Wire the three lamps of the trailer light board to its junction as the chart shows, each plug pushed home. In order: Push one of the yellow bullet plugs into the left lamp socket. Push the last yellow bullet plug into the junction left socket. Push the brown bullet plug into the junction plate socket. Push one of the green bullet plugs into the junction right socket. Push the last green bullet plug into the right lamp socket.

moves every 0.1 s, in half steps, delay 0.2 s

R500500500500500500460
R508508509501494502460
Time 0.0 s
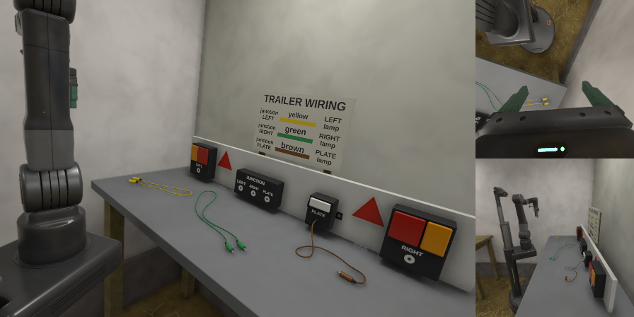C513 R346517463500600500404500526110e396452386

R519520523501484504460
R530532535502476506500
R536540545504468507460
R540544550505466509460
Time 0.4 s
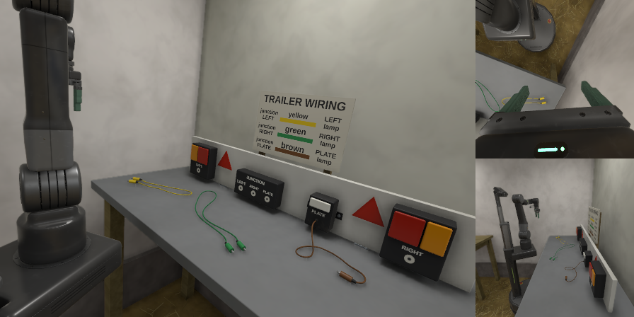C513 R348520467498600500402498519095e396452386

R540544550505466509465
R540544550506464508500
R540544550506464508500
R540544550508464509500
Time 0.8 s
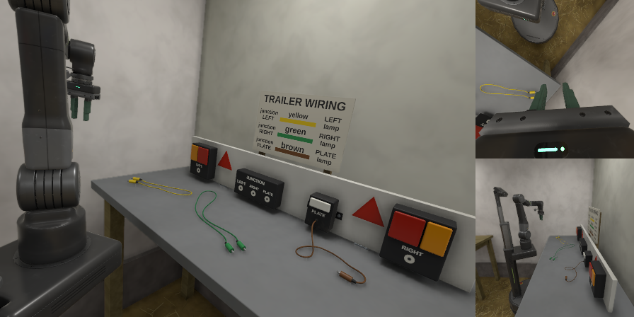C513 R356530477491600502401491493031e392452390

R539546549508464509500
R539544549508466506500
R540544550508466506500
R540544550508464509500
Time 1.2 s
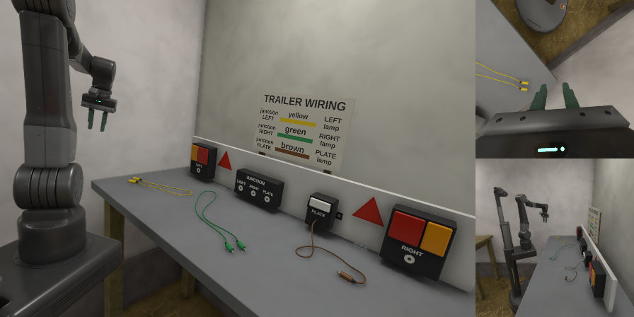C513 R365540488483599504407485466031e388452398

R540544550509464508500
R539544549509466508500
R537544547509466508500
R539544549512466508500
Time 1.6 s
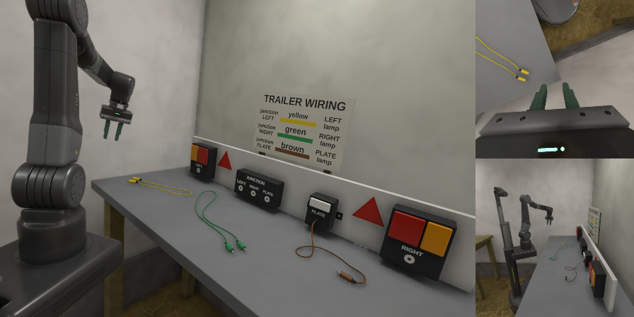C513 R373549499476597504420483442031e386453411

R540546547512466508500
R537546547512466508500
R537546547512466508500
R536544545512466508500
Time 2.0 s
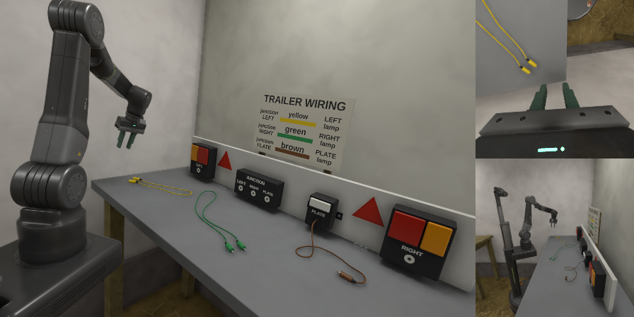C513 R382560510468595504439483423031e388457426

R535546544512466508500
R532546544512466508500
R529548544513466510500
R527548540515466508500
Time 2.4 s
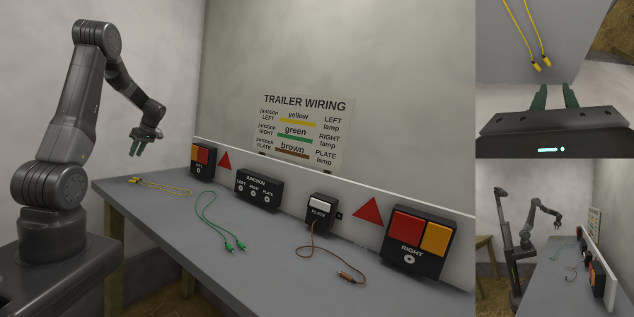C513 R389570521461592503462487408031e392463441

R524550537515468508500
R515548530515472508500
R503548521512476508500
R496532511508482504500
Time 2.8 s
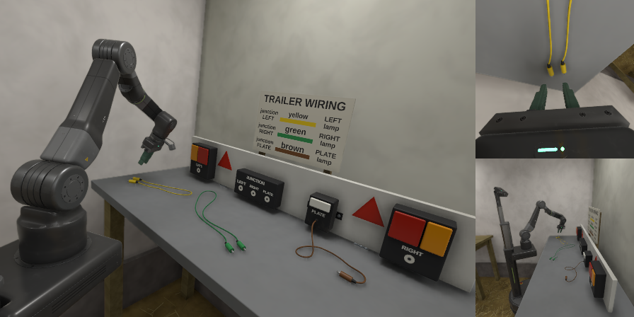C513 R395581530454589502487495401031e397472456

R497514503504492502500
hold
hold
hold
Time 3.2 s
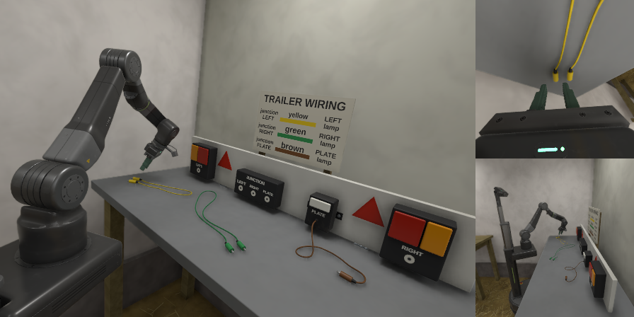C513 R395587532451587501497500400031e399477462

hold
hold
R499496496
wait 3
R487522498
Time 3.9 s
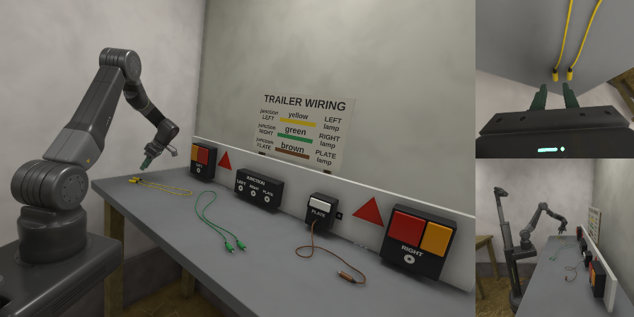C513 R395587532451587502497500400031e399476462

R475546498500502500500
R472552498
R475544498
R477536498
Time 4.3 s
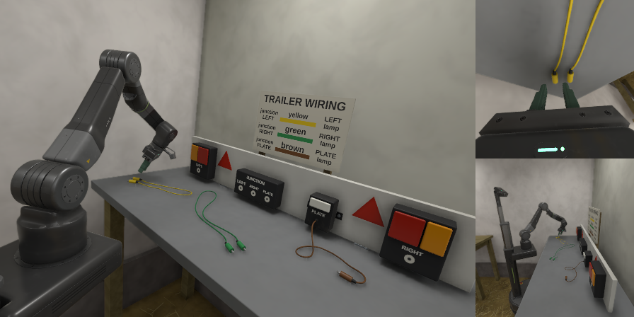C513 R392592532451587502497500400031e398478464

R482530497
R490518498
hold
hold
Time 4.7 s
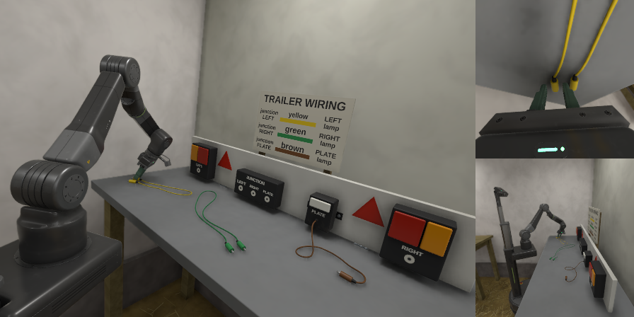C513 R387600532451587502496500400031e396482468

hold
R502498499500500500469
hold
R500498497
hold
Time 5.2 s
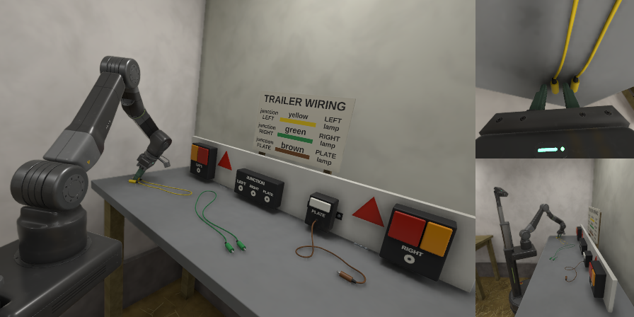C513 R387601532451587502496500400031e396482469

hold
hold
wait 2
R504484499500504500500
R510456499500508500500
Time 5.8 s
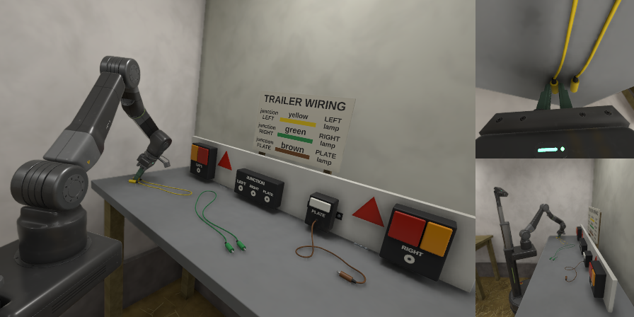C513 R387601532451587502496500400014e396482468

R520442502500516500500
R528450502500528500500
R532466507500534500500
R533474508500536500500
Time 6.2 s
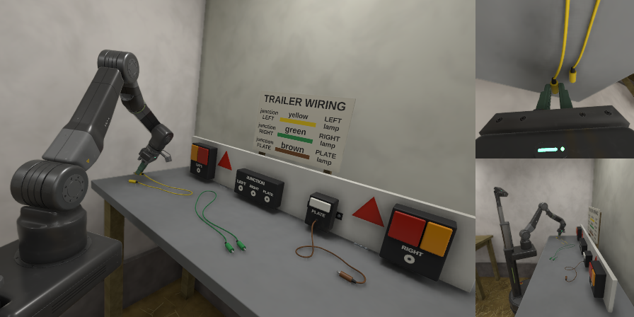C513 R390592532452588506487500401015e397478464

R533482508500538500500
R533486508502538499500
R533488508502536499500
R533490508500536500500
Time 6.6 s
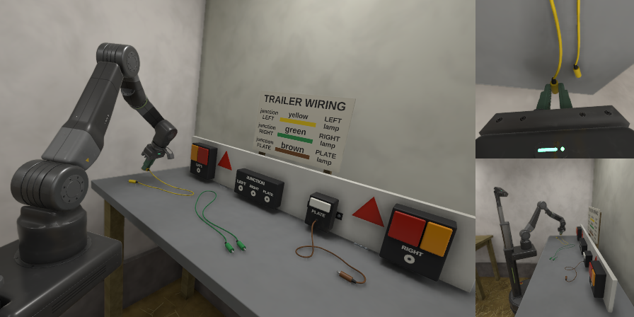C513 R397588535456587519460500408014e399474458

R533492508500538500500
R532494507500538500500
R534494506500536500500
R535494507502536499500
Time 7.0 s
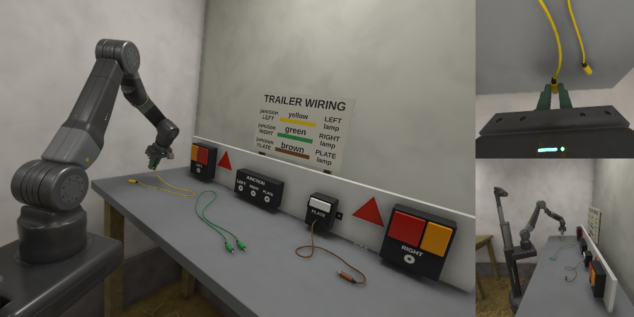C513 R404586537463587531436500423014e400471455

R535496507502536499500
R532496507500538500500
R535496507500538500500
R534496506500536500500
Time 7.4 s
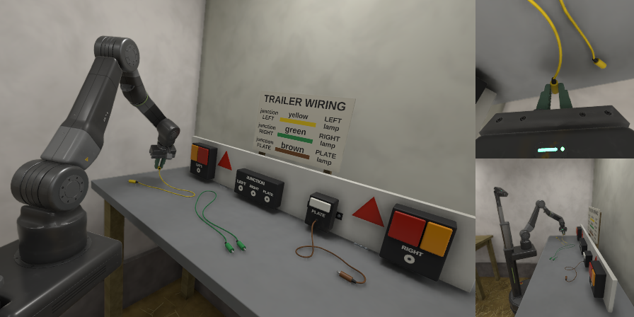C513 R412585539473587540417500444014e401470452

R534498506502536499500
R534498506502538499500
R534496506500538500500
R536496506500536500500
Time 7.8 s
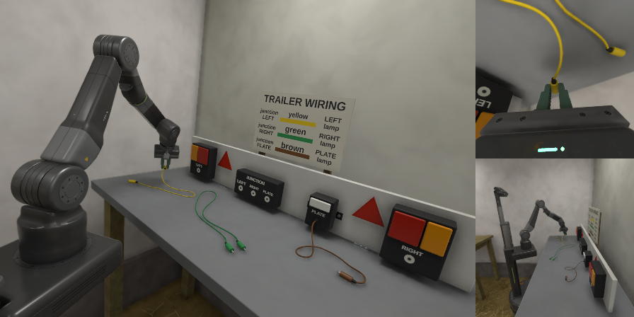C513 R419585541485587546405500469014e401469451

R536498506500536500500
R535500507500538500500
R535500507502538499500
R535498507500538497500
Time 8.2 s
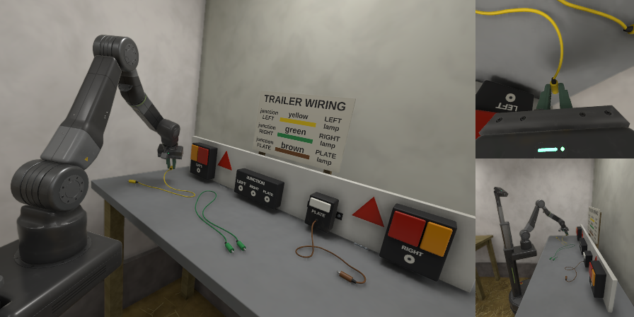C513 R427585542498587549400500497014e400469452

R534500506500538500500
R535502507500536500500
R538502507500536500500
R539502509502538499500
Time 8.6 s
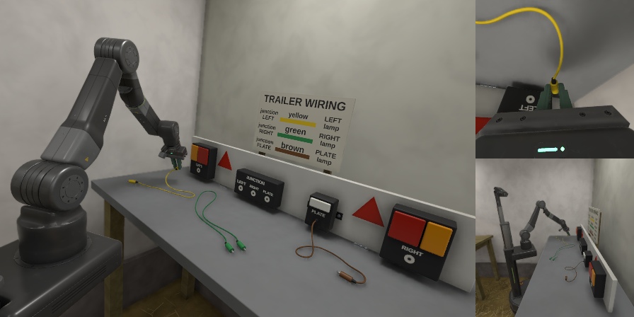C513 R435585544512587547403500525014e400471454

R539504512502538499500
R539506514500538500500
R540510519501536502500
R538516523500530500500
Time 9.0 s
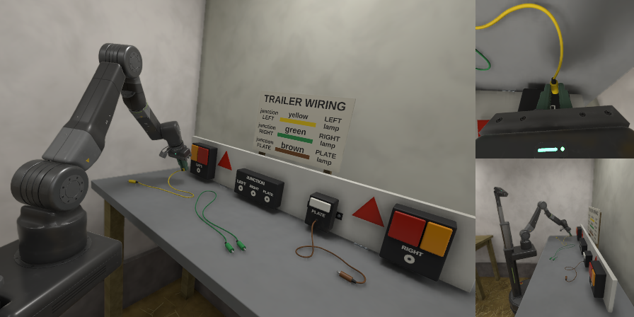C513 R443586547525587542414501550015e401474458

R527512519502520499500
R511504509
R502498499
R499496496500500500500
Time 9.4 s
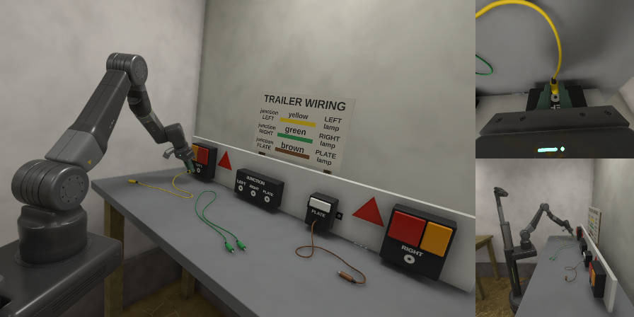C513 R450589552532587536425501566015e403479464

hold
hold
R507500505498500501500
R512500511
R513500512
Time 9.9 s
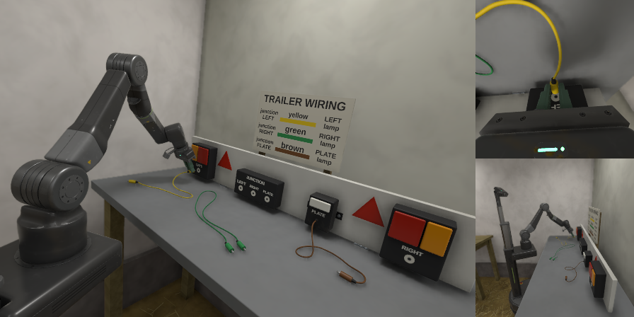C513 R450589551533587537425500566015e403479464

R513500512
R512500511
R510498512
R512496514
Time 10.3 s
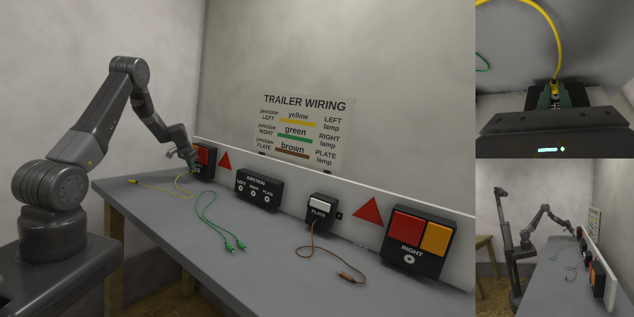C513 R453589554532588536425500566015e405481466

R514496517
R517498517
R517498520503498500500
R514498517
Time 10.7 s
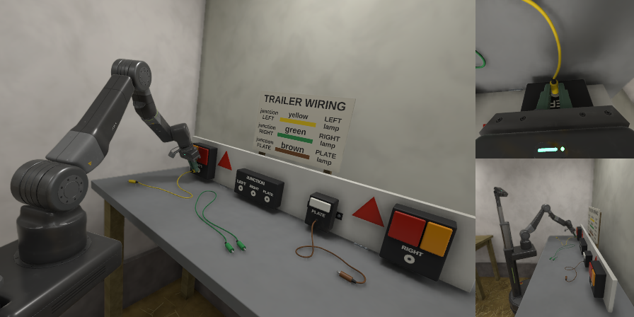C513 R455589556531588535425501566015e406483468

hold
hold
R506498508
R501498502
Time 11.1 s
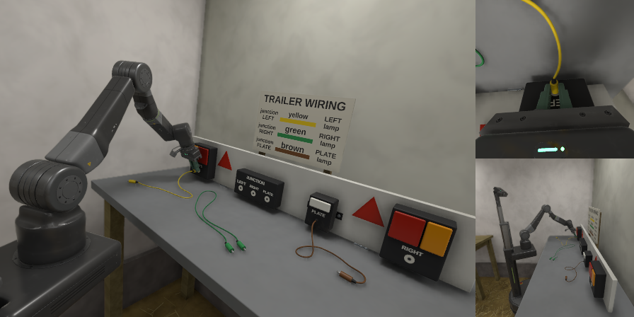C513 R456589557530589534424500566014e407485469

R500498497
R499498496
hold
hold
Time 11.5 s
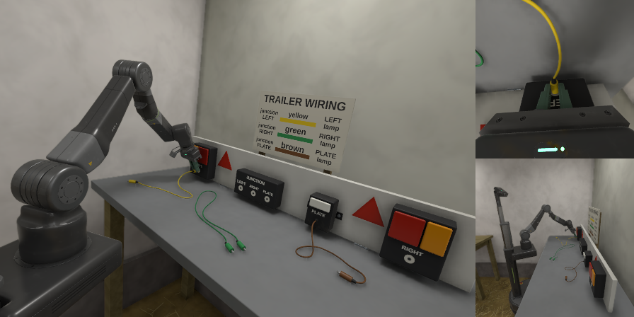C513 R455589557531588535424500565014e407484468

hold
R499498496502500499500
hold
R498496494
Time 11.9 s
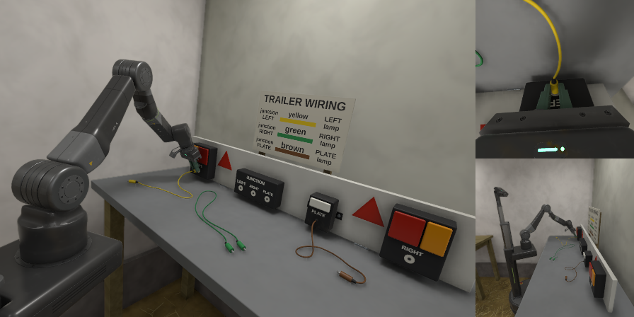C513 R455589557531588536424500565014e406483468

hold
hold
R498496494500500500517
hold
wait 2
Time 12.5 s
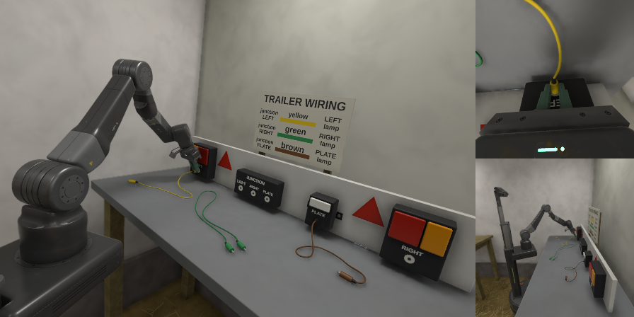C513 R455589557531588537424500565014e406483468

hold
hold
R494490492
R484472482
